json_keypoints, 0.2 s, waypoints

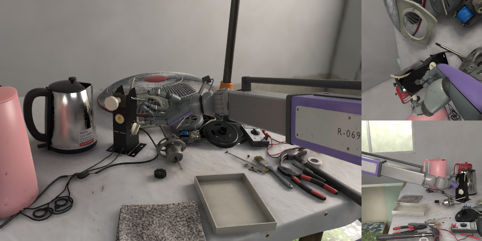R 879 76 189, 33 88 34, 52 12 -84, 42, tips 15 18 122, 21 75 123, 4 75 123, -13 111 117, -28 102 98. Camera -46 466 560, 81 -44 -40, -46 -89 5
{"arm": {"points": [839.2, -30.2, 148.5, 863.0, 71.7, 215.1, 895.6, 79.4, 162.3], "thumb": [15.0, 17.8, 122.1], "index": [21.0, 75.5, 122.7], "middle": [4.1, 75.0, 123.0], "ring": [-13.3, 111.2, 117.1], "little": [-28.4, 101.5, 98.4]}}

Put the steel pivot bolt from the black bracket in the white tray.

{"arm": {"points": [839.3, -29.5, 153.0, 869.7, 73.5, 215.0, 903.7, 76.0, 162.7], "thumb": [15.1, 17.8, 122.1], "index": [21.0, 75.5, 123.5], "middle": [3.9, 75.1, 123.1]}}
